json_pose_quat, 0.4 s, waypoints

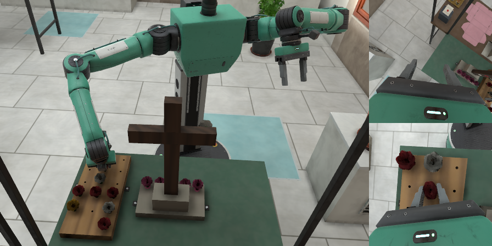R 448 -593 864, -42 4 -91, 10 100 0, 33. L 633 99 1303, 50 5 -87, 9 -100 0, 72. Base. Camera 1352 -564 1845, -72 26 -65, 31 95 4
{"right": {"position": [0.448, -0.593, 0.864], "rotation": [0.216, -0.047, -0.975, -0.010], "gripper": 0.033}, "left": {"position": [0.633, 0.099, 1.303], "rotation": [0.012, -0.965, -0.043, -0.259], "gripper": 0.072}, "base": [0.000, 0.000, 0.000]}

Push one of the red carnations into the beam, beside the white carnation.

{"right": {"position": [0.452, -0.571, 0.960], "rotation": [0.174, -0.054, -0.983, -0.003], "gripper": 0.026}, "left": {"position": [0.633, 0.098, 1.303]}}
